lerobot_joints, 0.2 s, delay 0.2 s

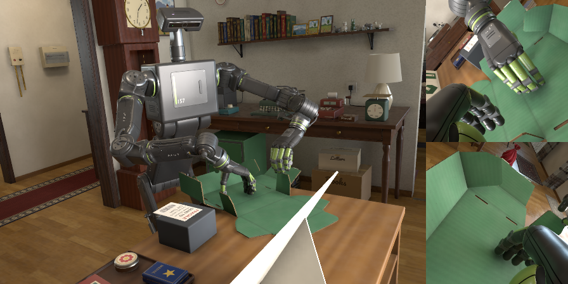R joints 45 28 -51 84 78 -72 -50, 474 -67 17, 0 1 -100, 5 100 1, 75, tips 15 2 124, 21 91 125, 4 92 125, -12 91 122, -27 93 108. L joints 64 30 -66 72 99 -63 -59, 550 78 90, 8 -11 -99, -5 99 -11, 32, tips 15 -22 125, 21 -69 126, 4 -71 125, -12 -71 122, -28 -73 110. Torso joints 420. Base. Camera 1386 -717 490, -82 52 -25, 55 83 -7
{"right_j1.pos": 44.9, "right_j2.pos": 27.5, "right_j3.pos": -51.2, "right_j4.pos": 84.4, "right_j5.pos": 77.7, "right_j6.pos": -71.7, "right_j7.pos": -49.6, "right_grip.pos": 78, "right_thumb_x.pos": 15.2, "right_thumb_y.pos": 2.0, "right_thumb_z.pos": 124.2, "right_index_x.pos": 20.6, "right_index_y.pos": 91.0, "right_index_z.pos": 125.2, "right_middle_x.pos": 3.6, "right_middle_y.pos": 91.9, "right_middle_z.pos": 125.1, "right_ring_x.pos": -12.2, "right_ring_y.pos": 90.8, "right_ring_z.pos": 121.7, "right_little_x.pos": -27.4, "right_little_y.pos": 92.8, "right_little_z.pos": 107.9, "left_j1.pos": 64.3, "left_j2.pos": 30.3, "left_j3.pos": -65.9, "left_j4.pos": 72.1, "left_j5.pos": 99.3, "left_j6.pos": -63.3, "left_j7.pos": -59.3, "left_grip.pos": 34, "left_thumb_x.pos": 15.0, "left_thumb_y.pos": -22.4, "left_thumb_z.pos": 124.7, "left_index_x.pos": 20.7, "left_index_y.pos": -69.0, "left_index_z.pos": 125.9, "left_middle_x.pos": 4.3, "left_middle_y.pos": -70.7, "left_middle_z.pos": 125.4, "left_ring_x.pos": -12.4, "left_ring_y.pos": -71.2, "left_ring_z.pos": 121.7, "left_little_x.pos": -27.8, "left_little_y.pos": -73.4, "left_little_z.pos": 109.5, "t1.pos": 420.1, "forward.pos": 0.0, "left.pos": 0.0, "turn_left.pos": 0.0}

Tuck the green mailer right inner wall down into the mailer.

{"right_j1.pos": 44.0, "right_j2.pos": 26.9, "right_j3.pos": -51.7, "right_j4.pos": 82.2, "right_j5.pos": 77.5, "right_j6.pos": -71.0, "right_j7.pos": -51.3, "right_grip.pos": 62, "right_thumb_x.pos": 11.3, "right_thumb_y.pos": 7.0, "right_thumb_z.pos": 124.3, "right_index_x.pos": 21.3, "right_index_y.pos": 90.6, "right_index_z.pos": 125.3, "right_middle_x.pos": 3.6, "right_middle_y.pos": 94.9, "right_middle_z.pos": 127.1, "right_ring_x.pos": -12.2, "right_ring_y.pos": 91.0, "right_ring_z.pos": 121.7, "right_little_x.pos": -27.3, "right_little_y.pos": 92.3, "right_little_z.pos": 108.2, "left_j1.pos": 61.3, "left_j2.pos": 28.9, "left_j3.pos": -65.9, "left_j4.pos": 69.4, "left_j5.pos": 98.5, "left_j6.pos": -61.3, "left_j7.pos": -62.6, "left_grip.pos": 18, "left_thumb_x.pos": 15.0, "left_thumb_y.pos": -29.9, "left_thumb_z.pos": 124.6, "left_index_x.pos": 20.7, "left_index_y.pos": -60.4, "left_index_z.pos": 125.4, "left_middle_x.pos": 4.4, "left_middle_y.pos": -63.1, "left_middle_z.pos": 125.4, "left_ring_x.pos": -12.4, "left_ring_y.pos": -63.6, "left_ring_z.pos": 121.7, "left_little_x.pos": -27.9, "left_little_y.pos": -66.1, "left_little_z.pos": 109.5, "t1.pos": 419.5, "forward.pos": 0.0, "left.pos": 0.1, "turn_left.pos": 0.0}
